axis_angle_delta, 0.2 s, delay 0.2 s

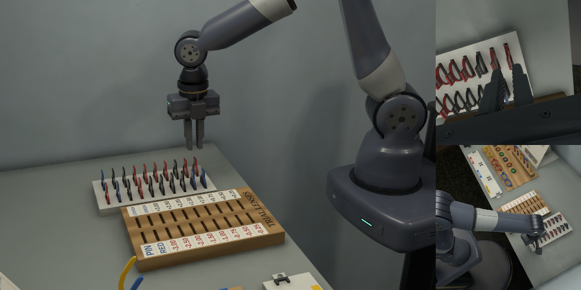R 455 -207 95, 0 1 -100, -100 9 0, 13. Camera 872 857 609, -37 -83 -41, -91 41 0

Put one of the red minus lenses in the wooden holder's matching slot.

position: 0.0 0.0 -0.5; rotation: -0.43 -0.90 0.00 0.5
